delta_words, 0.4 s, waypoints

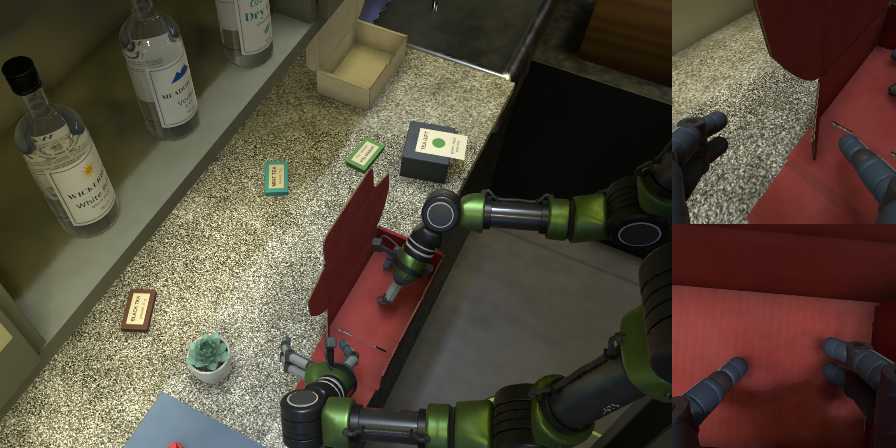R 108 1265 744, -31 94 15, 31 -5 95, 63, tips 0 -40 146, 12 40 147, -12 40 146. L -40 1201 566, -25 54 80, 96 22 15, 94, tips 0 56 146, 12 -55 147, -12 -55 147. Base. Camera 1287, 0 82 58, 100 0 0

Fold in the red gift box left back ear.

R right 1 down 10 away 1 tipaway 1 tipright 1 open 6t500494501i500501500m500501500 L left 30 up 17 near 26 tipnear 7 ccw 9 tipright 6 open 5t500502500i500498500m500498500
